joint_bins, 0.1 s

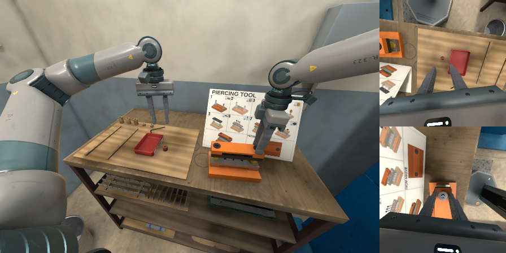R joints 136 16 -131 101 -47 64 143, 563 -74 134, 0 0 -100, -99 -11 0, 40. L joints 114 55 -89 109 -70 105 -98, 525 321 184, 0 0 -100, -42 91 0, 42. Torso joints 578. Base. Head 22 33. Camera 138 36 463, 77 30 -55, 37 -93 0

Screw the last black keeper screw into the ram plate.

124 131 134 128 123 133 103 79 128 128 128 128 128 128 128 84 128 128 128 128 128 128
